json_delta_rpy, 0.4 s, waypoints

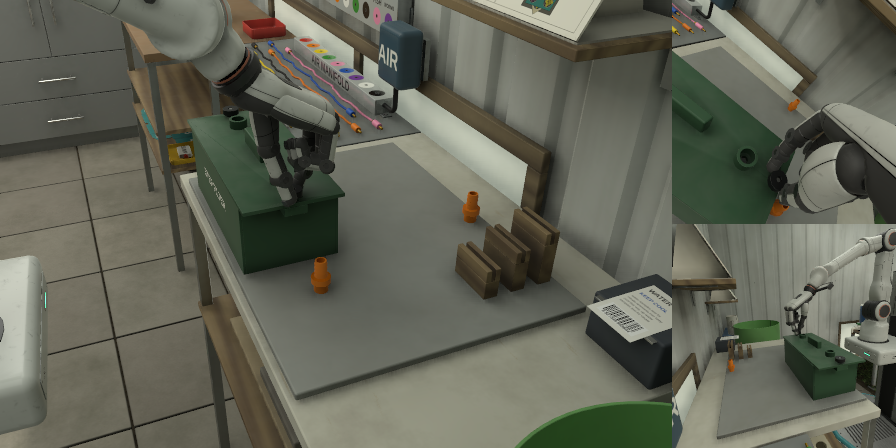R 555 48 160, -1 0 -100, 99 14 -1, 0, tips 4 54 177, 38 82 178, 9 63 99, -14 58 89, -31 58 80. Base. Camera 321 -763 612, 30 80 -52, 94 -35 0

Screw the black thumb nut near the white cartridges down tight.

{"arm": {"position": {"x": -0.1, "y": -0.3, "z": -0.2}, "thumb": {"thumb_x": 12.9, "thumb_y": 2.9, "thumb_z": -1.8}, "index": {"index_x": -8.9, "index_y": -4.8, "index_z": -2.6}, "middle": {"middle_x": 0.0, "middle_y": -0.1, "middle_z": 0.0}, "ring": {"ring_x": 0.0, "ring_y": 0.0, "ring_z": 0.2}, "little": {"little_x": 0.6, "little_y": 0.1, "little_z": -0.4}}, "base": {"forward": -0.1, "left": 0.0, "turn_left": 0.0}}
